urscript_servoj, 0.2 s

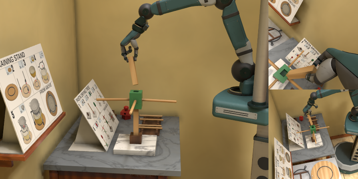R joints -23 12 93 49 -5, 546 216 438, -16 -12 -98, 88 44 -19, 9, tips 16 31 125, 15 66 126, 7 45 64. Torso joints 695. Base. Camera -419 1698 754, 52 -81 -26, -84 -54 0
servoj([-0.3948, 0.2147, 1.6241, 0.8488, -0.0808])
rq_move(230)
set_thumb([0.016, 0.031, 0.125])
set_index([0.015, 0.066, 0.126])
set_middle([0.007, 0.045, 0.064])
set_torso([0.695])
set_base([0.000, 0.000, 0.0000])

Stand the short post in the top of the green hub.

servoj([-0.4182, 0.2161, 1.6446, 0.8392, -0.0490])
rq_move(255)
set_thumb([0.016, 0.037, 0.123])
set_index([0.016, 0.058, 0.124])
set_middle([0.006, 0.044, 0.063])
set_base([0.000, 0.000, -0.0006])
